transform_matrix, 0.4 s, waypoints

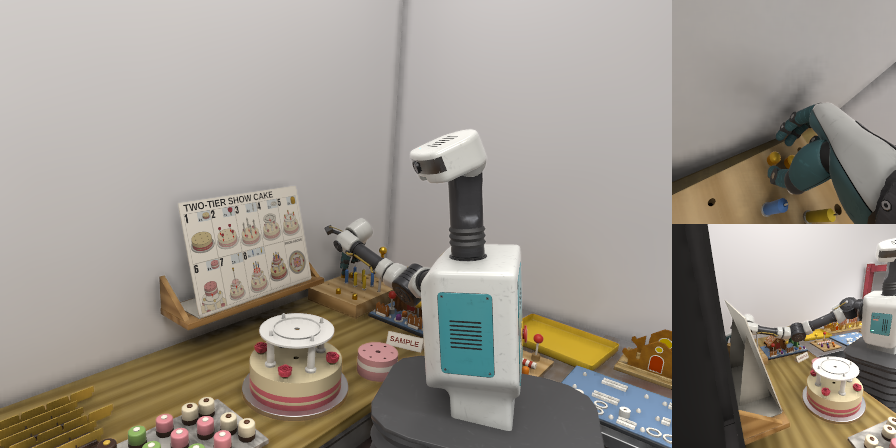R 550 -723 81, 20 -4 -98, 31 -94 10, 36, tips 15 21 124, 24 72 126, 6 72 125, -10 40 66, -21 39 60. Base. Camera -48 919 691, 35 -90 -25, -93 -37 4
matrix: 0.928 0.312 0.205 0.550 0.326 -0.944 -0.041 -0.723 0.181 0.104 -0.978 0.081; gripper: 0.036; thumb: 0.015 0.021 0.124; index: 0.024 0.072 0.126; middle: 0.006 0.072 0.125; ring: -0.010 0.040 0.066; little: -0.021 0.039 0.060
base: 0.000 0.000 0.000

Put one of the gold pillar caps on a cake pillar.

matrix: 0.928 0.312 0.204 0.549 0.326 -0.945 -0.040 -0.723 0.180 0.104 -0.978 0.061; gripper: 0.019; thumb: 0.015 0.029 0.124; index: 0.024 0.061 0.126; middle: 0.006 0.063 0.125; little: -0.021 0.039 0.059
